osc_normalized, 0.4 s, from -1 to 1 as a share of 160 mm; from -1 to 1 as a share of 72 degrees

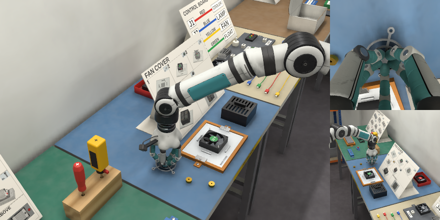R 538 535 28, 1 1 -100, 66 -75 0, 9, tips 0 -13 146, 12 -4 145, 7 10 145, -8 10 145, -13 -4 145. Base. Camera -206 1064 922, 66 -46 -59, -58 -81 -1

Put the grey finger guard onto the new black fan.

[-0.013, -0.186, 0.118, 0.076, -0.121, 0.221, 1.00, 0.000, 0.000, 0.000, 0.000, 0.000, 0.000, 0.000, 0.000, 0.000, 0.000, 0.000, 0.000, 0.000, 0.000, 0.000, 0.000, 0.000, 0.000]
